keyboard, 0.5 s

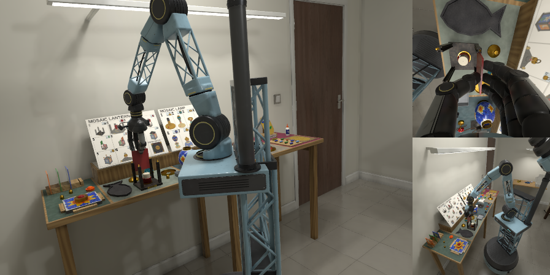R -381 314 1399, -7 99 12, -57 -14 81, 0, tips 0 -12 176, 30 10 178, 0 9 178, -30 9 178. Base. Camera 502, -2 20 98, 100 9 0

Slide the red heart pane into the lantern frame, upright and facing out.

> a1 f54
